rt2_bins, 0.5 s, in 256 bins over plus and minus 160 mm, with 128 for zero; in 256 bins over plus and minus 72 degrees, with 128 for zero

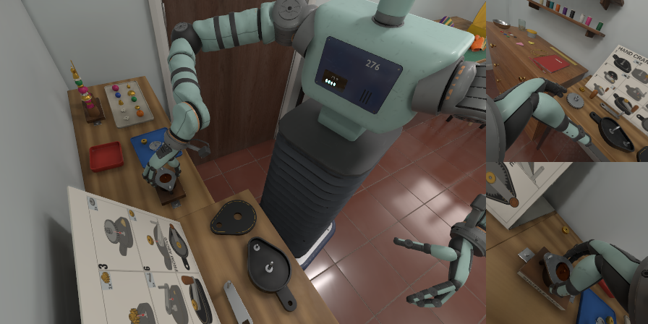R 522 -227 46, 0 0 -100, 96 -26 0, 53, tips 13 7 105, 20 72 106, 5 72 105. L 340 323 154, 54 -71 -45, -72 -67 19, 81, tips 13 10 103, 18 -89 104, 3 -89 105. Base. Camera 682 184 601, -50 -42 -76, -71 70 8

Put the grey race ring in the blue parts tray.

0 128 129 141 128 128 128 136 128 128 128 128 128 128 128 128 128 128 128 128 128 128 128 0 128 128 128 128 128 128 128 128 128 128 128 128
